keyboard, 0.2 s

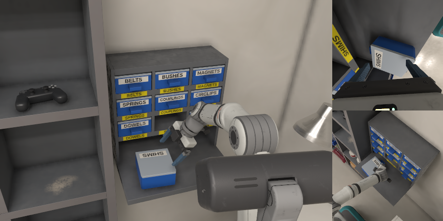R 36 753 950, -51 86 9, 43 34 -84, 104. Base. Camera 868, 2 51 86, 100 -3 0

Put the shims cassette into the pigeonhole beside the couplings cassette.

> d12 f10 w2 i1 q10 l3
